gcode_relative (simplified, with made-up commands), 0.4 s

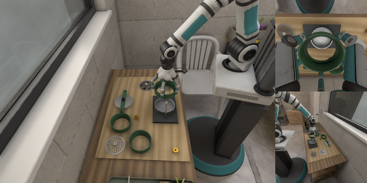R 424 224 219, 0 0 -100, 62 79 0, 124, tips 0 -70 147, 68 -22 147, 42 57 147, -41 56 147, -65 -22 147. Base. Camera 299 939 903, 28 -65 -70, -94 -33 -6

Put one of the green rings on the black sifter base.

G91 G1 X-2.8 Y1.2 Z-74.2 A0.0 B0.0 C0.0 S109.6
M100 (index) 0.1 -1.0 1.0
